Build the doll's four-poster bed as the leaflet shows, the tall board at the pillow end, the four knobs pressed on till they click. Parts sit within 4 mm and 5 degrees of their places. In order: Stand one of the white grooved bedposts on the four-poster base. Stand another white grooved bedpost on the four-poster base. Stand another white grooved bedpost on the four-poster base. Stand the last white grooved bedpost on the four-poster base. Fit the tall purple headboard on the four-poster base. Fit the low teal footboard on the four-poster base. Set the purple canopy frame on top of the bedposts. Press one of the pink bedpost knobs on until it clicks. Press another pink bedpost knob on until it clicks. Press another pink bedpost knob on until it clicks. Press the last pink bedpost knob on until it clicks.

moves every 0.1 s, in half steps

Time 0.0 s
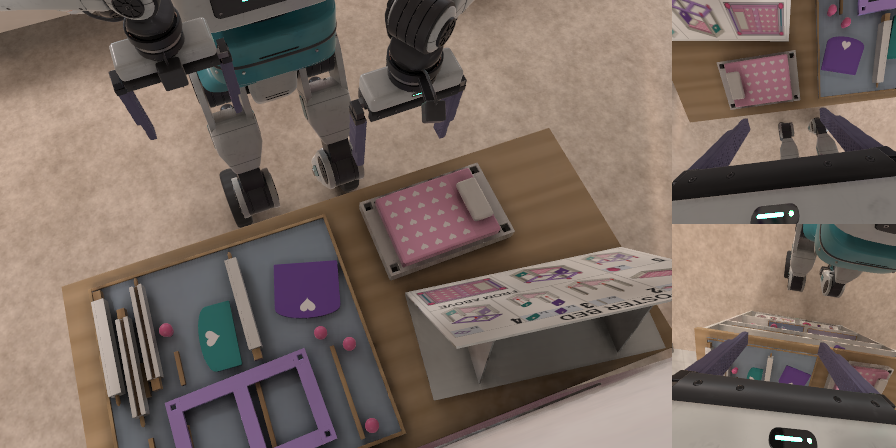C567 R442679373500600500594500535128e367619383 L523684363500600500406500465128e565628424

hold
hold
R497498497
R493498494498504500500
R490496492498506500500
R484494488498506500500e487496513
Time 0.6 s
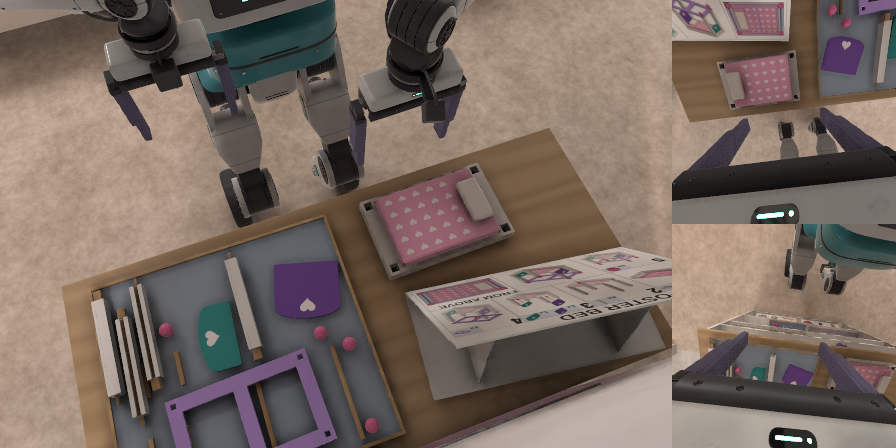C567 R440678372500600499595500532128e366619383 L523684363500600500406500465128e565628424

R481492484498508500500e483494521
R477490483496512499500e481496522
R471488481497514497500e474500523
R466486478497514497500e472500527
R462486477495514497500e471504529
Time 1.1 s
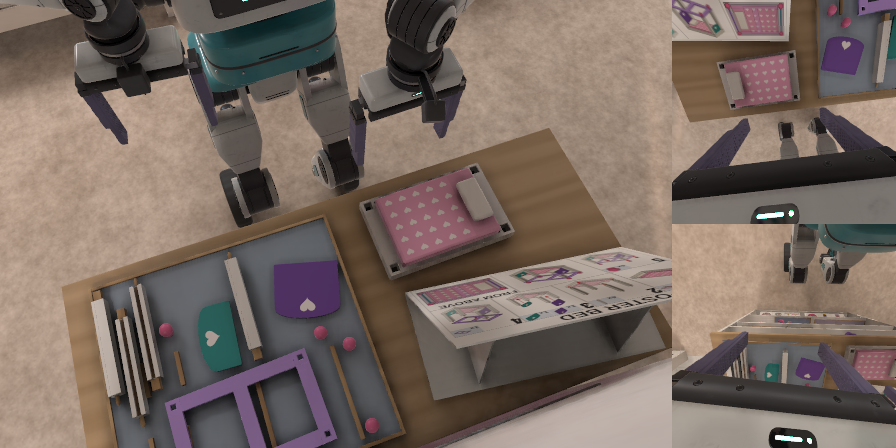C567 R432675366503600496598498520128e360619389 L523684363500600500406500465128e565628424

R460486477495516495500e468506532
R458486478497518495500e466508534
R453486480497518493500e466512534
R451488481498518491500e462518535
R450490483498520491500e462522535
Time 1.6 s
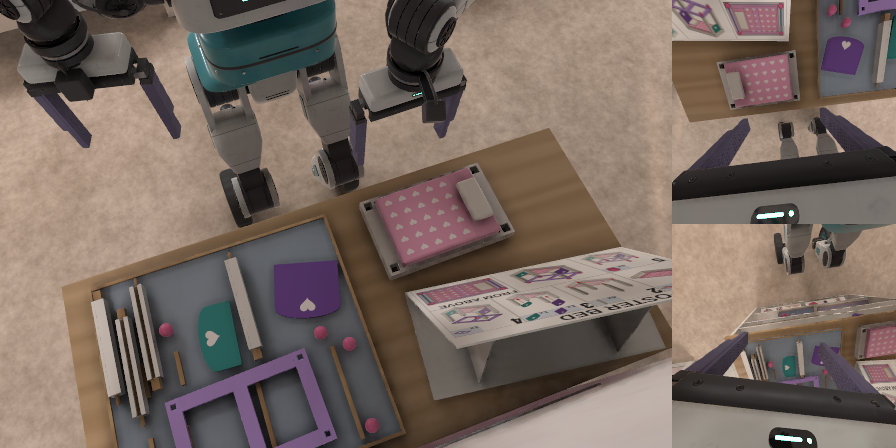C567 R419672361509599492600491503128e350623399 L523684363500600500406500465128e565628424

R450494485498518489500e464526535
R450496485501518488500e464530535
R452500487501516486500e466536532
R457504491501514486500e468542526
R463508492503512484500e471544520
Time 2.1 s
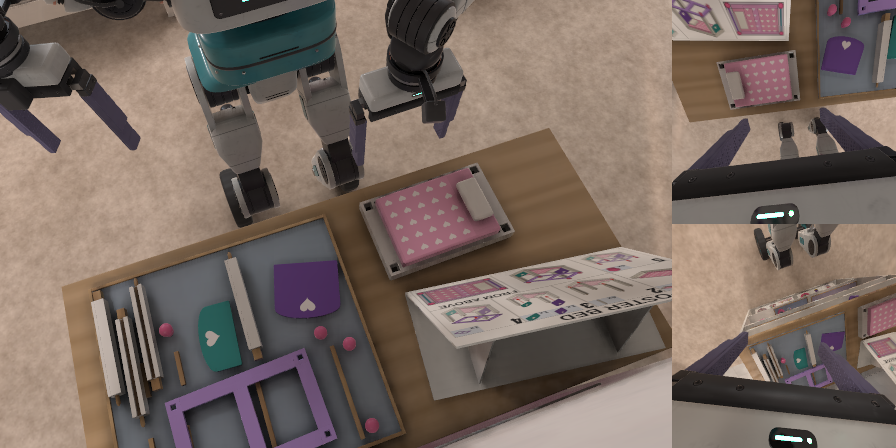C567 R408671357520597491597479489128e339633407 L523684363500600500406500465128e565628424

R467512493505512485500e474546517
R473516494505508485500e477550511
R483518494506504483500e481554504
R491520494506502483500e486554499
R499522494506500483500e492552492
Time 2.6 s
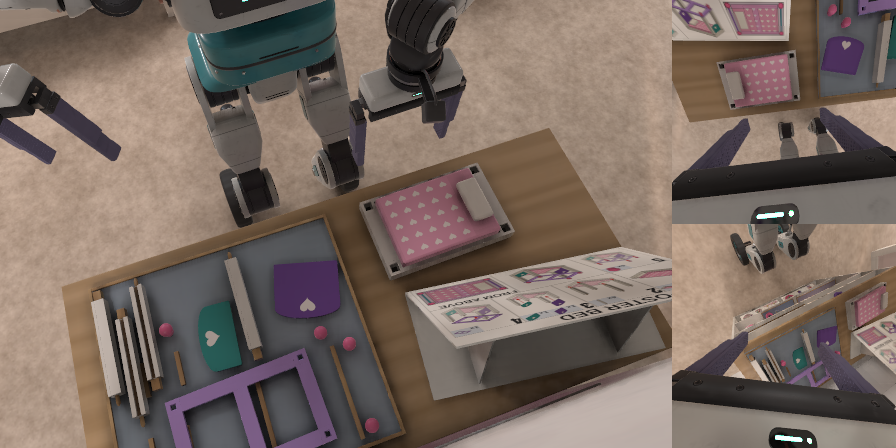C567 R402676355538592495590461481128e333648409 L523684363500600500406500465128e565628424

R510524494507496485500e496552483
R517524496507492487500e499550475
R524522495507490487500e505546468
R532518495505488489500
R538518496504484491500e515538458
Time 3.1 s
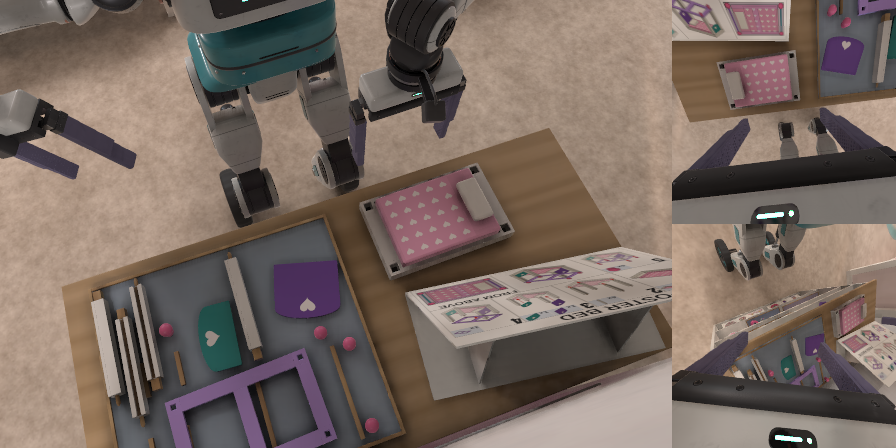C567 R407682354549587503586452486128e334661402 L523684363500600500406500465128e565628424

R542514497503482495500e520530453 Le502496502
R544510495503482497500e525518452 Le499498504
R548506496500480500500e528510447
R548504498500480502500e529500451 Le500504498
R545502500499480504500e530492455 Le500506498
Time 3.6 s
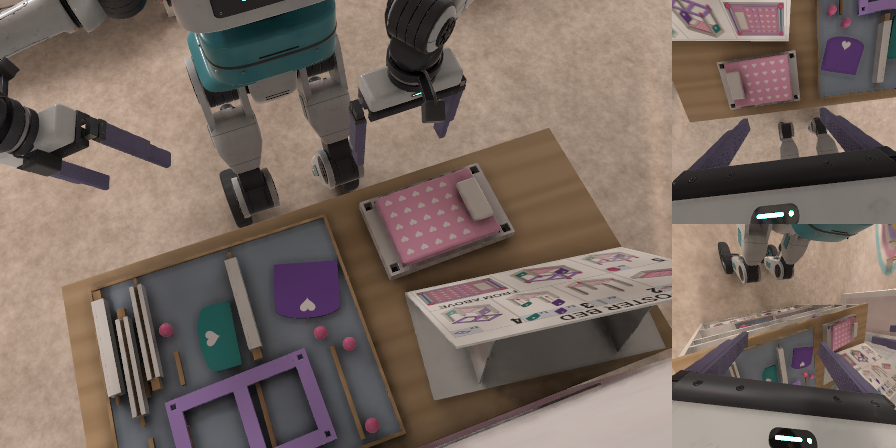C567 R421685353549586515587450502128e341666389 L523684363500600500406500465128e565628424

R541500501496480507500e532486456 Le500502500
R537498500494482511500e533480462
R535496499494484511500e532470466
R531496499493484513500e532468468
R525494497493486515500e531466472
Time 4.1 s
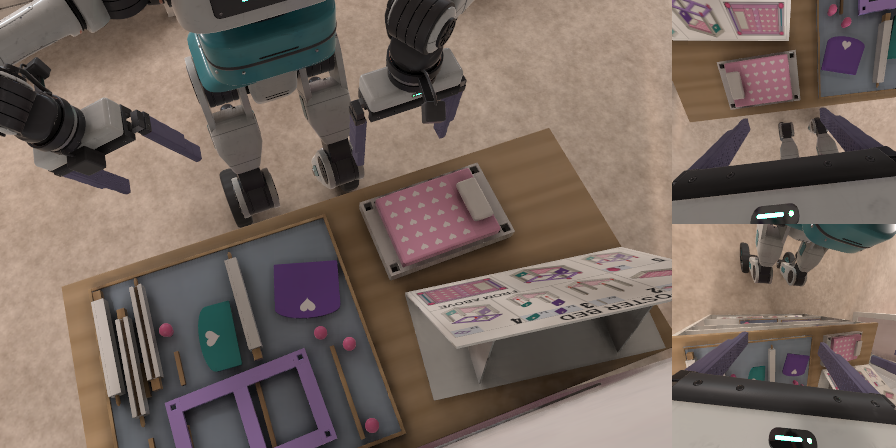C567 R429684353537591517590460519128e350660378 L523684363500600500406500465128e565628424

R519494498493488515500e529458478
R515492497491488514500e526458483
R511492496490490516500e525458487
R507492495490494516500e524456491
R504490493490494516500e522458495
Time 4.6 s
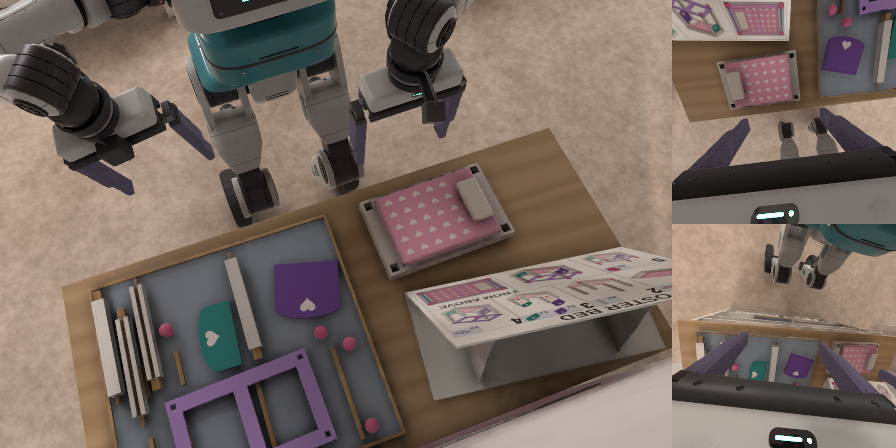C567 R433682352519597512592478531128e358648373 L523684363500600500406500465128e565628424

R499488494491496514500e521460496
R499488494491496514500e516466500
R497490493491498512500e516464503
R495490493493498513500e513466505
R493490492494498511500e511472505
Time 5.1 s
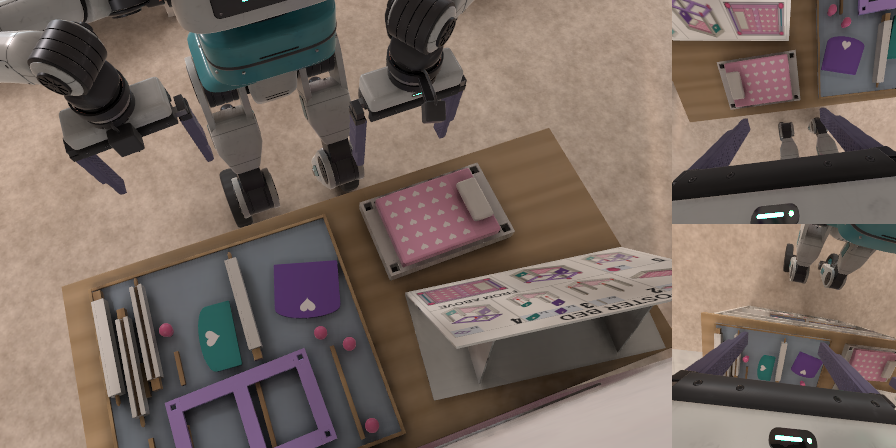C567 R433678350506600504593493535128e363638373 L523684363500600500406500465128e565628424

R495492493494500509500e509478504
R495492495494502507500e507482504
R495494497494500507500e505486503
R497496497
R498496498500500502500
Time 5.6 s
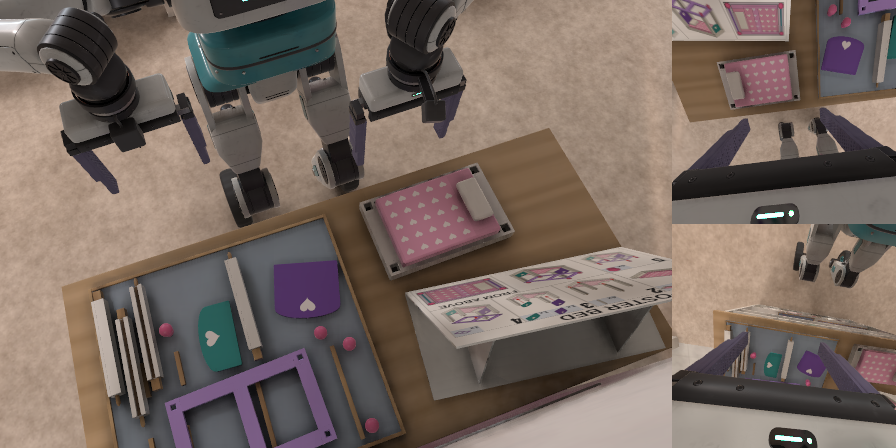C567 R431677349500600500594500535128e365633374 L523684363500600500406500465128e565628424

R500498500
hold
hold
hold
B502500503
B511500512
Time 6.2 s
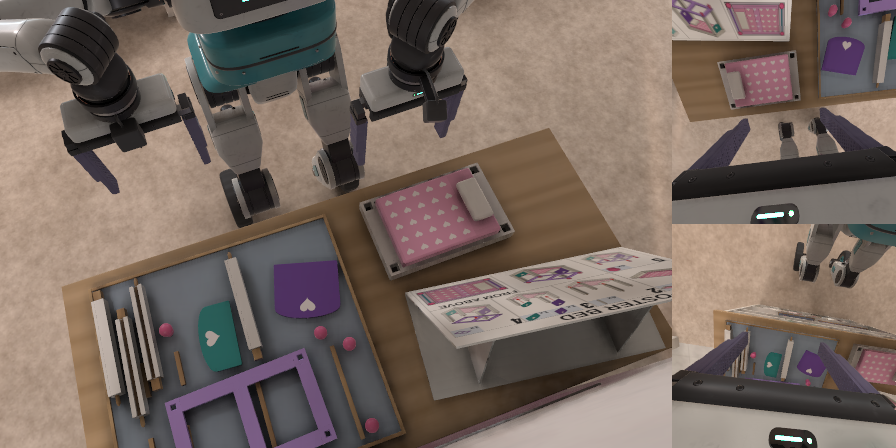C567 R432677348500600500594500535128e365633374 L523684363500600500406500465128e565628424

B521500522
B523501524
B514500514
hold
hold
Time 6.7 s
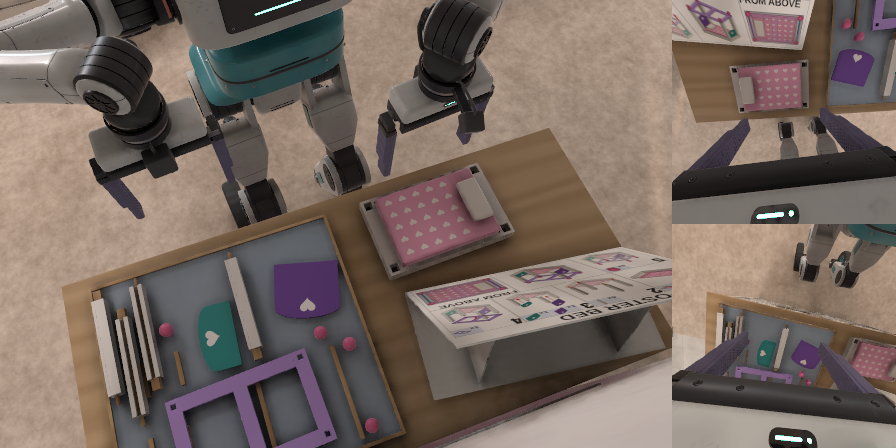C567 R441677340500600500591500540128e374633361 L532684360500600500409500460128e571628423

hold
hold
hold
hold
hold
hold
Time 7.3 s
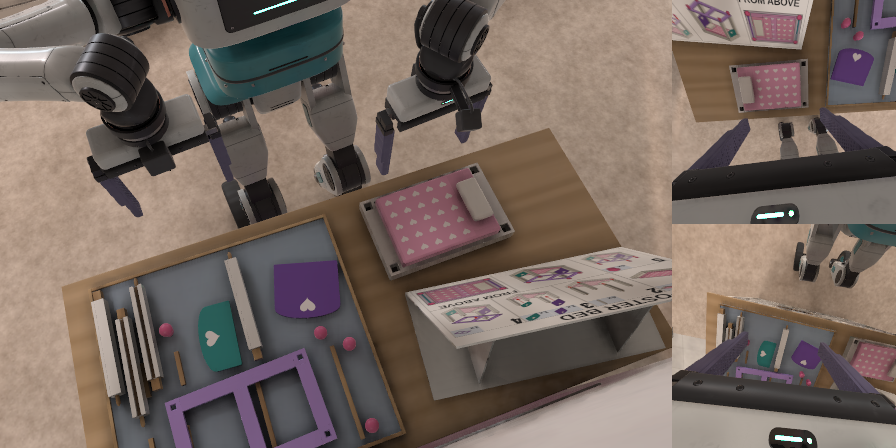C567 R441677340500600500592500540128e373633361 L531684360500600500409500460128e570628423

R505514489498500499460
R511532476496502499460
R517552463492504498460
R522566452490504497500
R524574444489504495460
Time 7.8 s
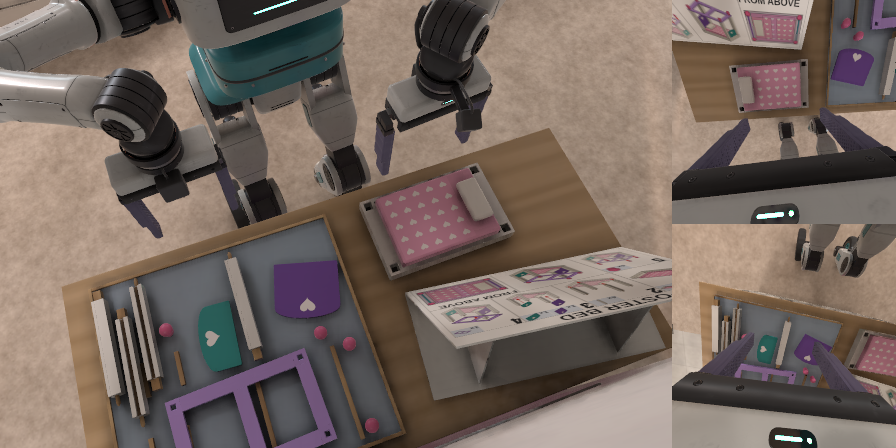C567 R445687332501600496592501538096e375637359 L532684360500600500409500460128e570628423

R527578441487504494460e508524486
R528582439487504494460e513522485
R528580439487504494478
R528580439487504494500
R527580441487504494500
